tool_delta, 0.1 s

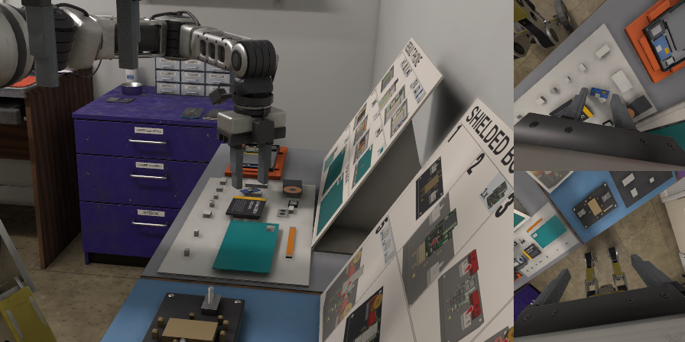R -166 109 617, 0 100 0, -45 0 -89, 110. L 1 365 989, 0 100 0, 84 0 55, 43. Base. Camera 394, 1 33 94, 100 -3 0

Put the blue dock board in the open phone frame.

L500500502
